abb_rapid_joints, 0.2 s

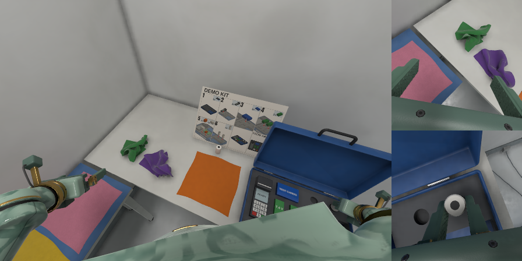R joints -47 29 32 92 49 -42 30, 120 -617 75, 35 -33 -88, -68 -74 1, 27. L joints -19 37 -2 141 40 -88 56, 353 298 278, 67 0 -74, -1 -100 -1, 110. Torso joints 517. Base. Head -12 52. Camera 95 -15 749, 61 -12 -78, -20 -98 0
T_ROB_R: MoveAbsJ [-47.4,28.7,32.2,91.9,48.9,-42.0,30.0], vmax, fine, tool0;
T_ROB_R: g_MoveTo 26.9;
T_ROB_L: MoveAbsJ [-19.2,36.7,-2.2,141.2,40.4,-88.4,55.7], vmax, fine, tool0;
T_ROB_L: g_MoveTo 110.0;
Set_torso [517.4];
Set_base [0.0,0.0,0.0];
Set_head [-11.5,51.6];

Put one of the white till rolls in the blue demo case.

T_ROB_R: MoveAbsJ [-47.1,28.7,32.0,91.4,48.8,-41.6,29.7], vmax, fine, tool0;
T_ROB_R: g_MoveTo 23.3;
Set_base [-0.1,0.0,0.0];
